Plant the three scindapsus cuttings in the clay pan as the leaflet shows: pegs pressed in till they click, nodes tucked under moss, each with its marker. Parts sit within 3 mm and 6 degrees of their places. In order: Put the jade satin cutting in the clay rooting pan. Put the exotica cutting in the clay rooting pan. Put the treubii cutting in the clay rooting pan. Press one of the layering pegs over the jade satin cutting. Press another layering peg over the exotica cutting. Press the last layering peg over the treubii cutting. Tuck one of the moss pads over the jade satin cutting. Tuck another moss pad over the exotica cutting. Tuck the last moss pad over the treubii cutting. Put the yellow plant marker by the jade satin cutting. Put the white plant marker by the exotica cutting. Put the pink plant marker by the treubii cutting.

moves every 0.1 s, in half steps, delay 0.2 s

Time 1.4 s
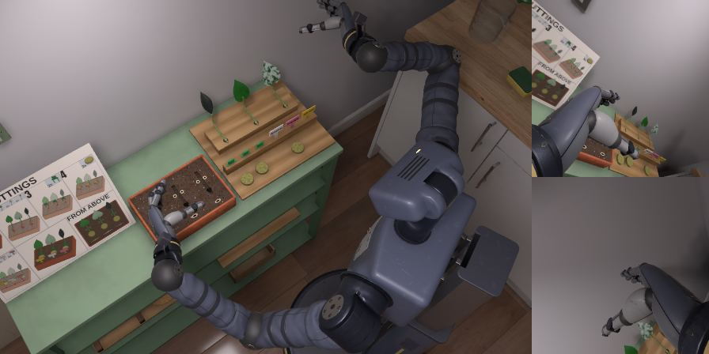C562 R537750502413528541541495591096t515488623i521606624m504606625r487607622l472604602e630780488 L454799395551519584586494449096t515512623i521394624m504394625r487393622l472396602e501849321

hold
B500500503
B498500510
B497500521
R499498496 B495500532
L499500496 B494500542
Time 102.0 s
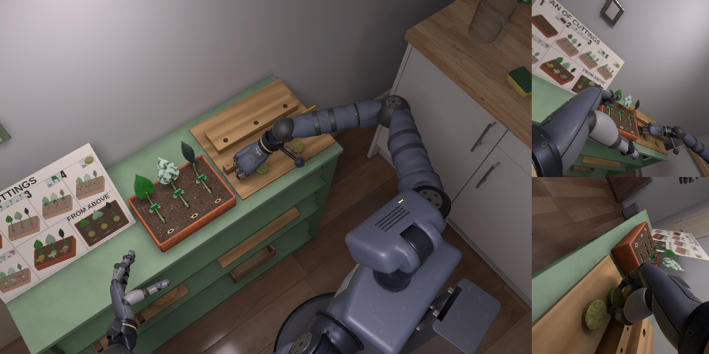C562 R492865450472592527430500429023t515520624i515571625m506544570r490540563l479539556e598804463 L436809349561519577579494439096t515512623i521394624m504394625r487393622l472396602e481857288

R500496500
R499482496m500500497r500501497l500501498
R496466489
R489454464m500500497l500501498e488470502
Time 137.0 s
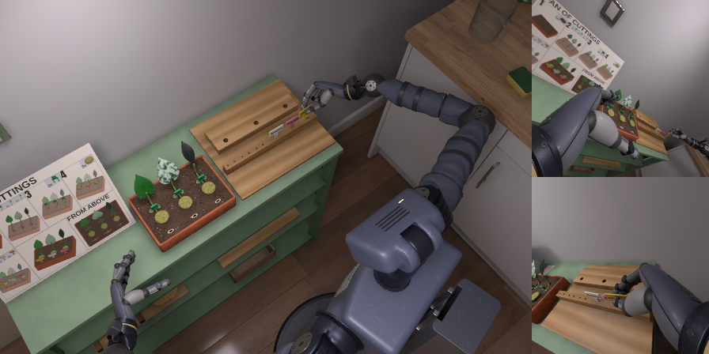C562 R539839488436563455442500582000t515539624i524552625m506553625r490541557l478541552e652797450 L436809349561519577579494439096t515512623i521394624m504394625r487393622l472396602e481857288

R437494410501500502500
R432494414e463524522
R429496417e447534525
R422494423502500501500
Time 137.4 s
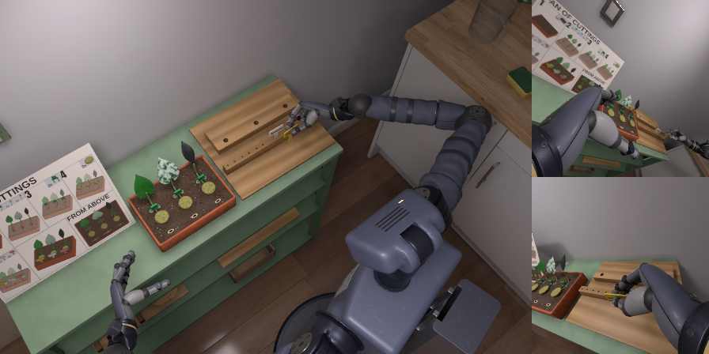C562 R527837468436563455442499582000t515539624i524552625m506553625r490542556l478542551e649799451 L436809349561519577579495439096t515512623i521394624m504394625r487393622l472396602e481857288

R419498426
R416498430
R416500430
R416498430
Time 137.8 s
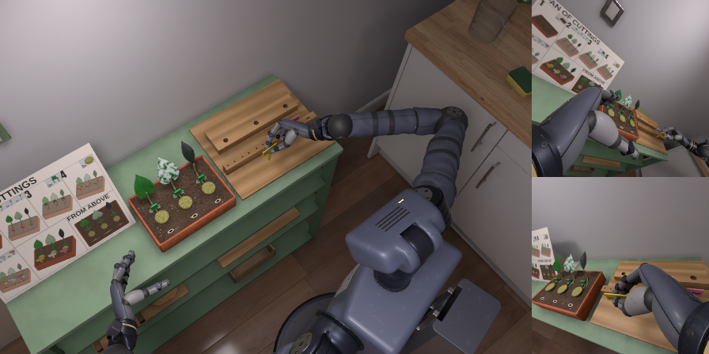C562 R507836449436563456442498581000t515539624i524552625m506553625r490542556l478542551e630813458 L436809349561519577579494439096t515512623i521394624m504394625r487393622l472396602e481856288

R416498430e390546502
R414498430502500501500e388540495
R414498430e387536486
R416502430e389532478
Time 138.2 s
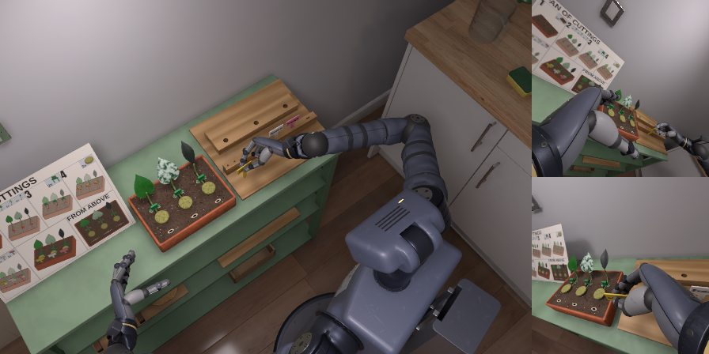C562 R491836435436562456442498581000t515539624i524552625m506553625r490542556l478542551e613821459 L436809349561519577579494439096t515512623i521394624m504394625r487393622l472396602e481857288

R416502430e390528469
R414502432e392522462
R412504433e397516456
R412506433502500501500e401512451
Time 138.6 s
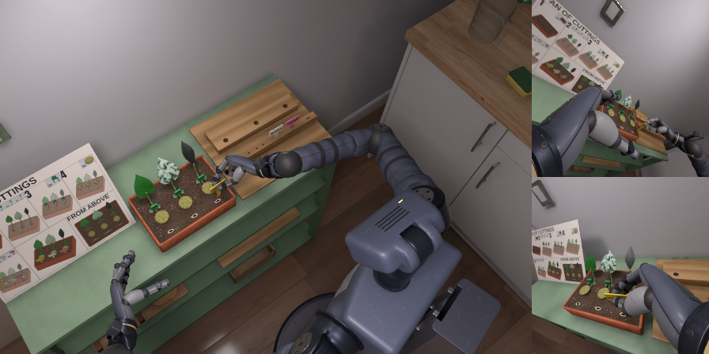C562 R472836420436563456442497581000t515539624i524552625m506553625r490542556l478542551e588828454 L436809349561519577579494439096t515512623i521394624m504394625r487393622l472396602e481856288

R415504434e406506447
R421506439e417502446
R429506446e430498448
R448504461e450498461
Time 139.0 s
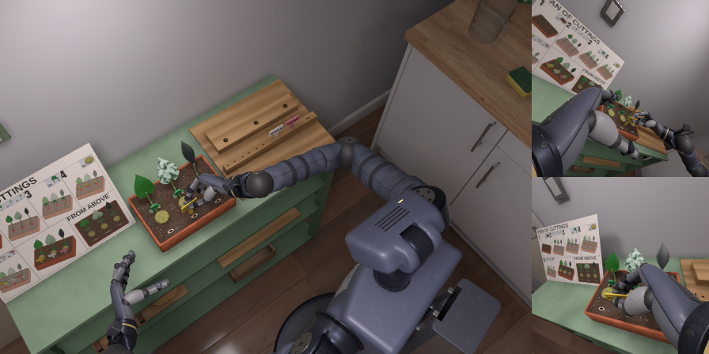C562 R453837405435563457442496581000t515539624i524552625m506553625r490542556l478542551e566831444 L436809349561519577579494439096t515512623i521394624m504394625r487393622l472396602e481857288

R468504476e469498474
R484502490
R495500497501500502500
hold
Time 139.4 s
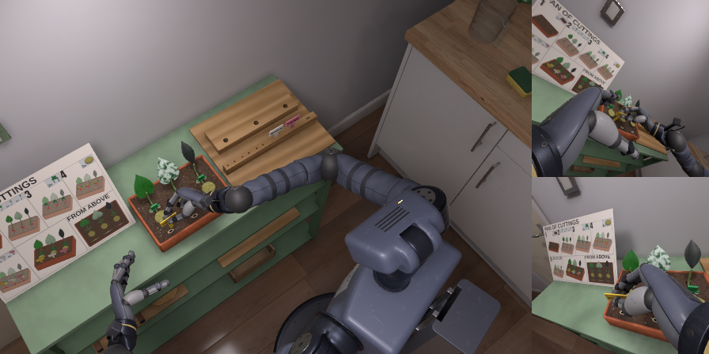C562 R441839396435563457442496581000t515539624i524552625m506553625r490542556l478542551e555830435 L436809349561519577579494439096t515512623i521394624m504394625r487393622l472396602e481857288

hold
hold
R502508501498506499500
R502516501496512499500
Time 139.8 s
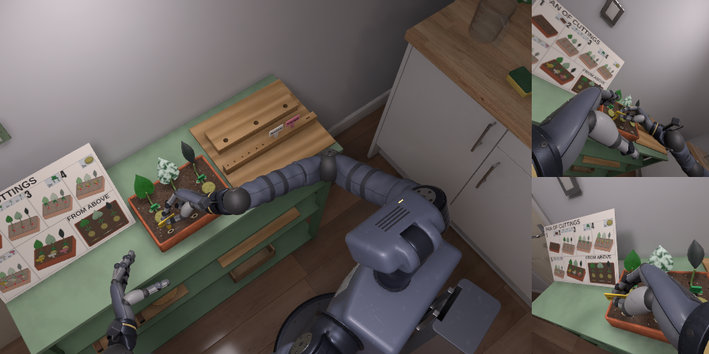C562 R440839396435563457442495581000t515539624i524552625m506553625r490542556l478542551e554830434 L436809349561519577579494439096t515512623i521394624m504394625r487393622l472396602e481856288

R502514499
R500508500
R501510502
R501516502
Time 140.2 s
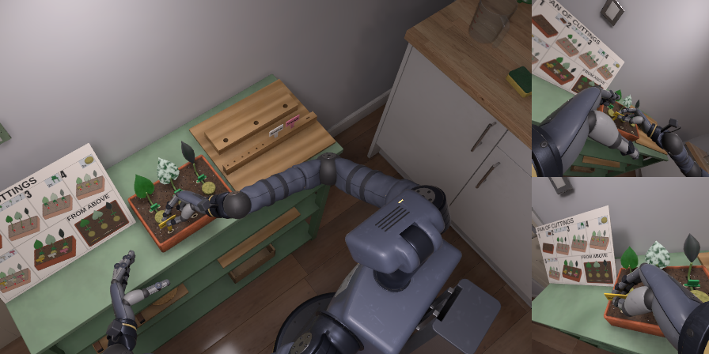C562 R440841396433562459446497584000t515539624i524552625m506553625r490542556l478542551e554833433 L436809349561519577579494439096t515512623i521394624m504394625r487393622l472396602e481856288

R500512500
hold
hold
hold
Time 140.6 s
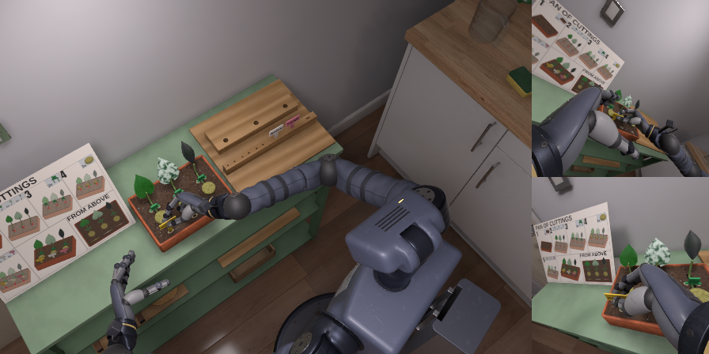C562 R440844396433562459446497584000t515539624i524552625m506553625r490542556l478542551e555834432 L436809349561519577579494439096t515512623i521394624m504394625r487393622l472396602e481856288

hold
R502512499
R500524500
R500528500
R500524500
R502516499
